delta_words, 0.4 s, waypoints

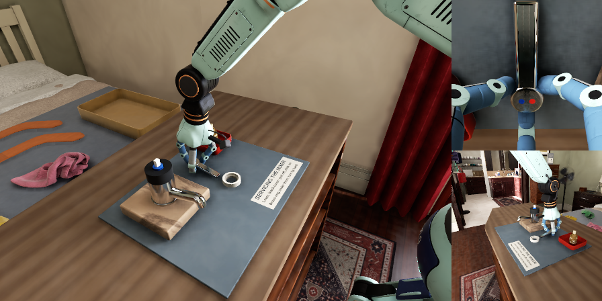R -108 462 593, -15 98 10, -88 -9 -46, 25, tips 0 -21 145, 18 10 146, -17 10 145. Base. Camera 487, -2 58 81, 100 4 0

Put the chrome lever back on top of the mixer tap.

R up 14 open 4t500536476i458475460m541477462 B499500500
